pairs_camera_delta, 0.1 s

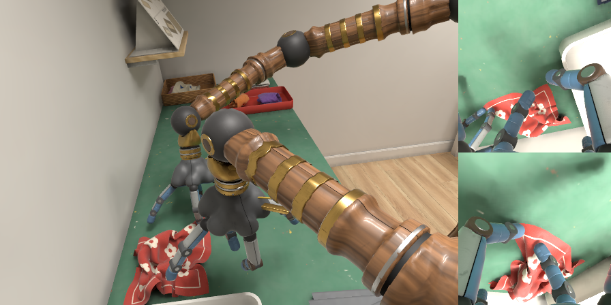R -84 189 883, 12 97 19, 5 18 -98, 27, tips 0 -35 178, 141 0 160, 0 12 179, -140 0 160. L 17 200 632, 7 80 59, 43 51 -74, 29, tips 0 37 179, 139 0 161, 0 -12 179, -140 0 160. Base. Camera 644, -10 -84 -52

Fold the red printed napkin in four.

R: position x=+2 y=+2 z=+1 rotation rx=+3.2 ry=-3.6 rz=-1.5 grip=+3 thumb thumb_x=+0 thumb_y=-2 thumb_z=+1 index index_x=+0 index_y=+0 index_z=+0 middle middle_x=+0 middle_y=+0 middle_z=+0 ring ring_x=+1 ring_y=+0 ring_z=+0 | L: position x=-24 y=+4 z=+18 rotation rx=-1.2 ry=+3.3 rz=+1.5 thumb thumb_x=+0 thumb_y=+0 thumb_z=+0 index index_x=+1 index_y=+0 index_z=-1 middle middle_x=+0 middle_y=+0 middle_z=+0 ring ring_x=+1 ring_y=+0 ring_z=+0 | base forward=+0 left=+0 turn_left=+0.0
